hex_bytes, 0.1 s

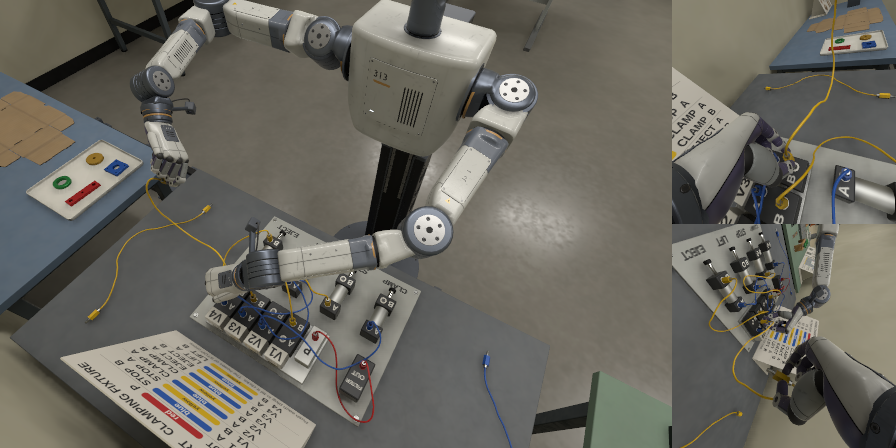R -388 640 549, -40 76 -52, 79 0 -61, 3, tips 18 34 106, 18 58 108, 6 45 63, -11 43 56, -23 42 51. L -234 792 373, -6 94 34, 98 0 17, 2, tips 15 -33 124, 16 -55 125, 7 -45 63, -10 -42 56, -22 -41 51. Base. Camera 897, 3 82 57, 100 -3 0

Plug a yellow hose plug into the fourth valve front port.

800800800800800800FFF8008008008008008008008008008008008008008008007EE7FF830800800800FFF800800800800800800800800800800800800800800800800800800
